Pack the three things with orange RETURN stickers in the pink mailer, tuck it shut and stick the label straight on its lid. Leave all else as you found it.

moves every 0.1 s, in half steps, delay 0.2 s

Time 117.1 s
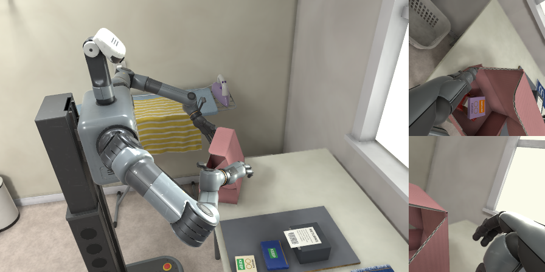C533 R522718499516584552585461536059t516509623i527584625m506585625r484584621e486657383 L496713572515517403440423478028t559397574i533358597m506348602r478358600e394645608

R426516455498516518500t500500501m500499500r500499500e473490474 L492500537506496476500
R414522485499518520500t500502500i500497500m500497500r500498500e483520494 L500502530506496475500
R407526515498516518500t501511498i499490499m500493499e495548517 L512506517507496472500
R406530534498514518500t500501500i500498500m500498500r500498500 L522508501507494472500
R409530544497514516500t501506499i500496499m500497499r500498500 L524510496507494472500
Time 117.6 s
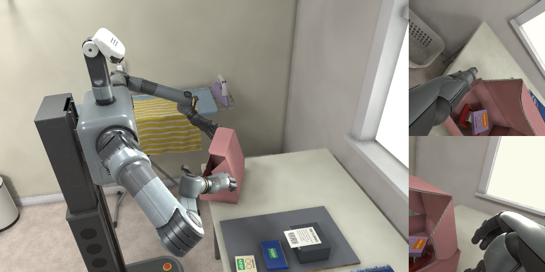C533 R503722489511586549594475523040t517519624i526575625m506576625r485576621e478655375 L495713581522518404427438471028t559397574i533358597m506347602r478358600e388647606

R413528549497514516500t500496501i500503500m500500501r500499500 L525508493507496472500
R432528563497512514500m500499500e501586578 L525508493507496474500
R457526580498510511500e506578593 L525508493507494474500
R486522590499508509500e510562597 L526510495507494472500
R506518593e508546593 L526510495505494473500
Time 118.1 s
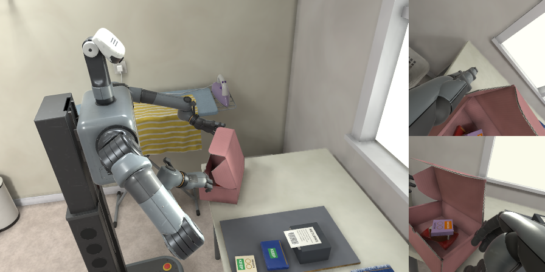C533 R481729503505589546599489511034t517522624i526572624m506573625r485573621e478677389 L502715580531518407415462465028t559397574i533358597m506347602r478358600e386660602

R516518590499502504500e508534586 L523506494506496475500
R516524579e505524577 L519506493505496479500
R516534556501502502500e499516556 L515504495505496483500
R514542533e495510532 L511504496502498489500
R514542516e497506516 L506500498
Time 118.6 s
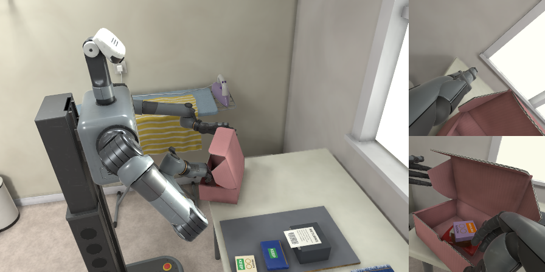C533 R483736526502589545599494508035t517521624i526573624m506573625r485573621e479689414 L508717578538515409410484459028t559397574i533358597m506347602r478358600e386675595

R517536506500498500500
R526522497499494498500
R531508491499492498500
R534500488497492499500
R536498489497492499500
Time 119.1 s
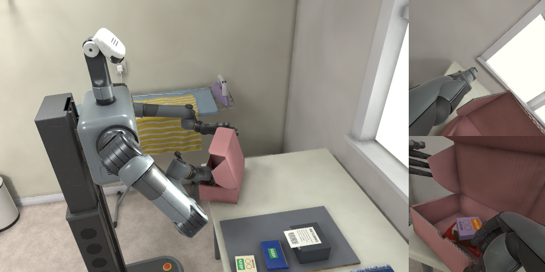C533 R488745529501589545599493510035t517521624i526573624m506573625r485573621e479690418 L509718578539514409410487459028t559397574i533358597m506347602r478358600e387678593

R536498489497492499500t499501500
R535498490497492497500e519478487
R535498490499492496500e519476489
R535498490499492498500e517478488
R535498490497492499500t500502499e515480488
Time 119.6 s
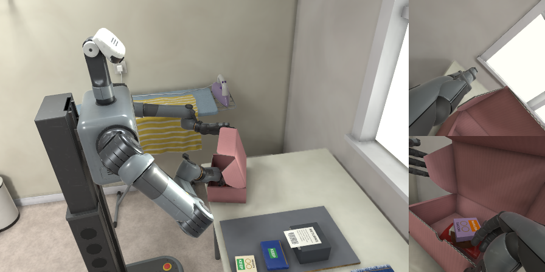C533 R497744526500590543598492518037t516519624i526573624m506573625r485573621e484685414 L509718578539514409410487459028t559397574i533358597m506347602r478358600e387678593

R535500491497492499500e516480490
R535500491497492499500
R536498493497492497500t500502500
R534498494497490497500
R534498494497490499500
